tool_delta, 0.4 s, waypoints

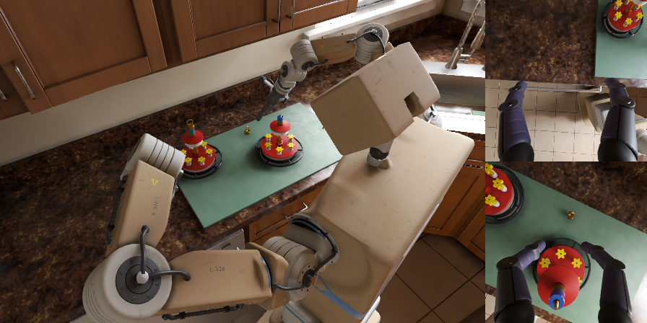R 57 740 1016, -37 89 28, 59 0 81, 57, tips 0 -42 146, 0 32 147. L -265 623 495, -28 88 38, 81 0 58, 126, tips 0 75 146, 0 -74 147. Base. Camera 917, -3 70 71, 100 4 0

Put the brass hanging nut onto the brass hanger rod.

R523506546501501500481t500513500i500496500 L499501500500500500500 B500500500
